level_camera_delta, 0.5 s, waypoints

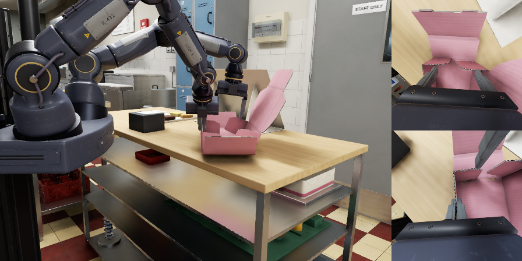R 23 202 1049, 0 86 51, 100 1 -2, 3. L 125 166 1121, -13 99 1, 99 13 -4, 90. Base. Camera 1103, 0 20 98, 100 -1 0

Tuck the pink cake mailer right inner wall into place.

R504500500500503499498 L476520501499500488499 B500500500
